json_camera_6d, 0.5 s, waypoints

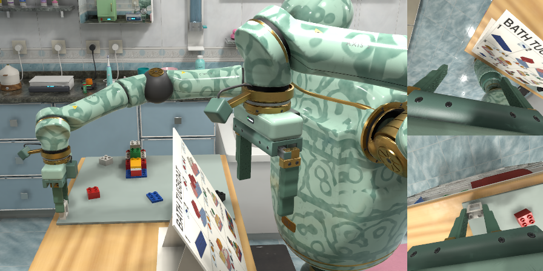R -358 172 1171, -1 93 36, -4 -36 93, 31. L 86 75 670, 0 94 35, -39 -32 87, 110. Base. Camera 619, 0 -94 -35
{"right": {"position": [-0.358, 0.172, 1.171], "rotation": [-0.999, 0.006, -0.035, -0.035, -0.358, 0.933], "gripper": 0.031}, "left": {"position": [0.086, 0.075, 0.670], "rotation": [-0.923, 0.138, -0.360, -0.386, -0.320, 0.865], "gripper": 0.110}, "base": [0.000, 0.000, 0.000]}

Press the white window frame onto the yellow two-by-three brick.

{"right": {"position": [-0.345, 0.137, 1.190], "rotation": [-0.995, -0.041, 0.088, 0.097, -0.352, 0.931], "gripper": 0.020}, "left": {"position": [0.086, 0.075, 0.670], "rotation": [-0.923, 0.138, -0.360, -0.386, -0.320, 0.865], "gripper": 0.110}, "base": [0.000, 0.000, 0.000]}
